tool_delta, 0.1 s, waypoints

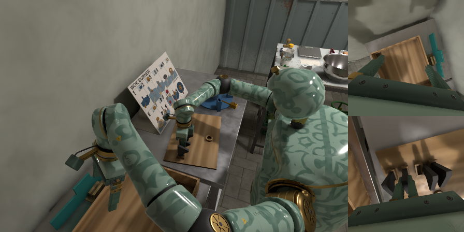R 22 750 678, 0 100 0, 22 0 98, 10. L -201 507 305, -27 94 -20, -56 2 83, 110. Base. Camera 815, -2 65 76, 100 3 0

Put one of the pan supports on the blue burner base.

R500500460500500488490 L499500499500500501500 B500500500
